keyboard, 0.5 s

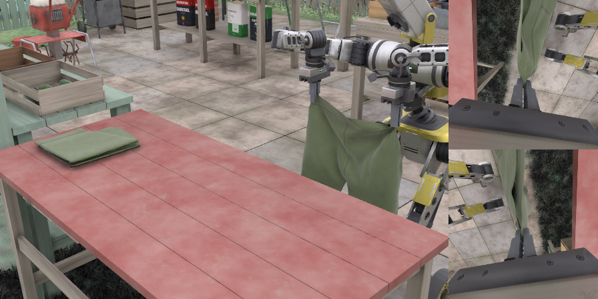R 296 629 1848, 2 100 0, -75 1 -67, 4. L 507 629 1599, 0 100 -1, 75 0 66, 5. Base. Camera 1609, -1 40 92, 100 3 0

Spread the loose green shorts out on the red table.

R> a21 f30 s20 z2 L> a19 f32 s19 x5
